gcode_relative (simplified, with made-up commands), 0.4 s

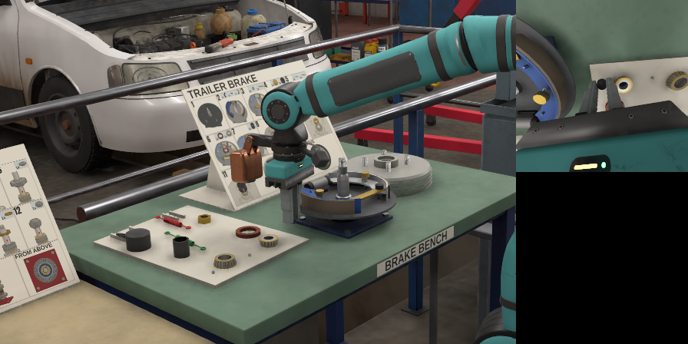R 498 44 862, 0 0 -100, 4 100 0, 17. Camera -313 1446 1466, 51 -81 -30, -85 -52 -5

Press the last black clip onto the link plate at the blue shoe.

G91 G1 X-19.7 Y-22.4 Z45.4 A-0.1 B0.4 C-16.7 S0.4
